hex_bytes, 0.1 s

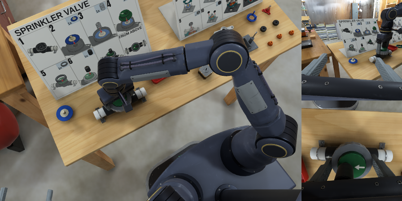R -112 871 305, 0 100 0, -81 0 -58, 85. L -336 743 -9, 4 7 100, 99 11 -4, 110. Base. Camera 936, 0 94 33, 100 0 0

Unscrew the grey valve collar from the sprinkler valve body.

8008008008028037A8502800800800800800800000800800800
